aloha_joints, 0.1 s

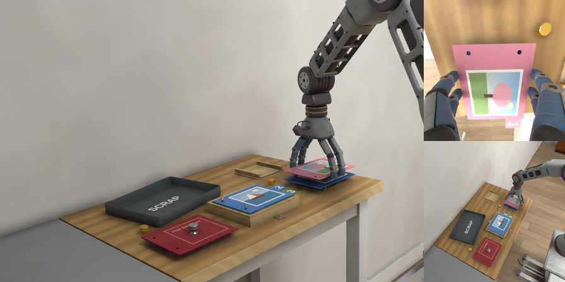R joints 19 25 108 0 48 -17, 784 -169 47, 0 0 -100, 100 -3 0, 125, tips 19 -70 147, 18 71 147, -18 71 147, -18 -70 147. Torso joints 374. Base. Camera -68 998 492, 72 -65 -24, -68 -73 -6
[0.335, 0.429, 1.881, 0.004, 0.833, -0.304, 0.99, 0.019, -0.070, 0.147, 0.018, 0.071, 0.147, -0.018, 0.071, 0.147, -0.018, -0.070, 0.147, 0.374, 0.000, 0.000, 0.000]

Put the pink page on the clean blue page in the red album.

[0.329, 0.412, 1.873, 0.003, 0.857, -0.298, 0.87, 0.019, -0.067, 0.148, 0.018, 0.066, 0.148, -0.018, 0.066, 0.149, -0.018, -0.065, 0.149, 0.374, 0.000, 0.000, 0.000]
